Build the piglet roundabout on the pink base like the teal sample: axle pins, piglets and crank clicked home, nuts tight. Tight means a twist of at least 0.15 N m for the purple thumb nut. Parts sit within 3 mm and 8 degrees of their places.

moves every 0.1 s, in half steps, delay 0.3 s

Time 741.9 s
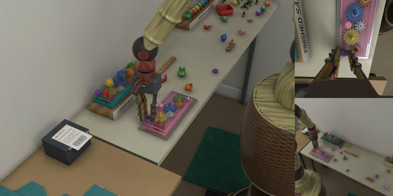C538 R493716501500600499579499439023e563564500

R502500503500568500505
R502500503500528500500
R504500502
R503500501500500500500
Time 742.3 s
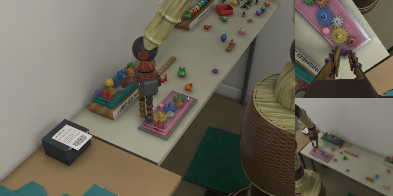C538 R493716501500600499523499403023e563564500

hold
hold
hold
hold
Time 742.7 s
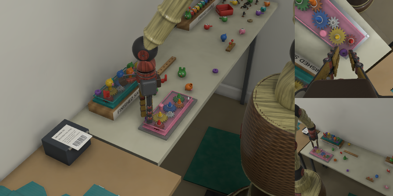C538 R493716501500600500521500402028e563564500

R502500503500494500500
R502498503500482500500
R504498502498448501500
R504500502498412501500
R504502502498392501500
R502502503497388499500
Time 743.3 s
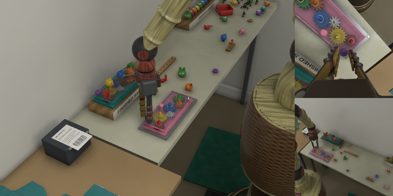C538 R493716501500600500530500404028e563563500

R502500503497388499500
R502500503498388501500
R504500502498388501500
R504500502500388500500
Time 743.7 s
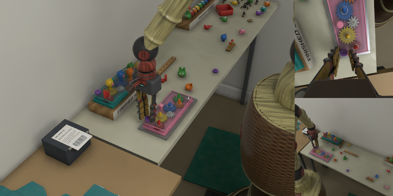C538 R493716501500600500591500459028e563564500

R502500503499388498500
R501500502497388499500
R502502503497390499500
R502500503498390501500
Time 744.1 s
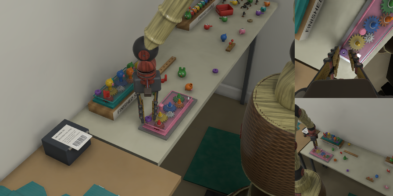C538 R493716501500600500596500527028e563563500

R504500502498388501500
R504500502498388501500
R504502502497388499500
R502500503499388498500
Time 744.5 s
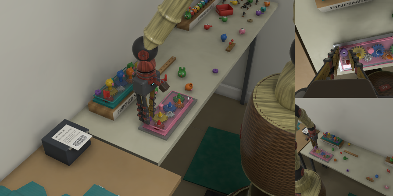C538 R493716501500600500540500591028e563563500

R499500503500388500500
R501500502498388501500
R504500502497388499500
R504500502497388499500
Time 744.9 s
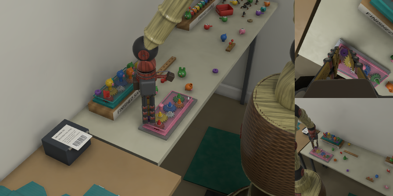C538 R493716501500600500473500596028e563564500

R502500503498388501500
R502502503498388501500
R502500503498388501500
R502500503498388501500
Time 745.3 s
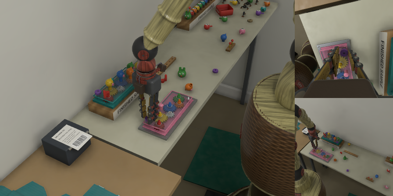C538 R493716501500600500412500548028e563564500

R504500502498388501500
R504502502499388498500
R501500502499388498500
R501500502498396501488
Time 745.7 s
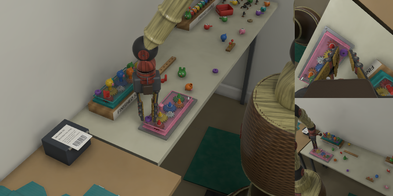C538 R493716501500600500404500471028e563563500

R504500502498434501500
hold
R502502503500504500500
R501504502500520500500
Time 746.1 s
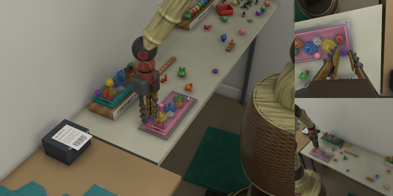C538 R493716501500600500449500414028e563564500

R501504502500554500500
R502502503500588500500
R502502503500608500500
R504502502500612500500
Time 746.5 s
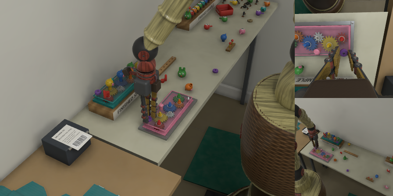C538 R493716501500600500444500417024e563564500

R504502502500612500490
R504502502500610500500
R504502502500610500500
R504502502500612500500
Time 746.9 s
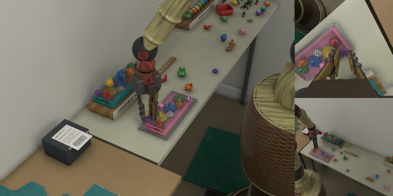C538 R493716501500600500403500477023e563564500

R504502502502612499500
R502502503502610499500
R501502502500610500500
R501500502501612502500
